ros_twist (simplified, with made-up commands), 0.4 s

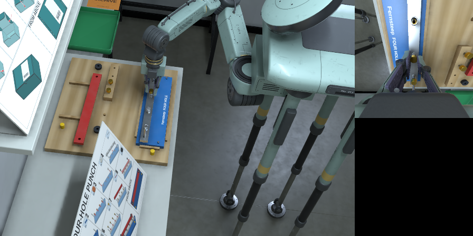R 557 -37 920, 0 0 -100, 100 1 0, 16. Base. Camera 483 1234 2311, -2 -64 -77, -99 -9 10

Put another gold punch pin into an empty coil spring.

twist: {linear: {x: 0.000, y: 0.000, z: 0.000}, angular: {x: 0.00, y: 0.00, z: 0.00}}
gripper: {position: 0.026}
cmd_vel: {linear: {x: 0.000, y: 0.000}, angular: {z: 0.000}}
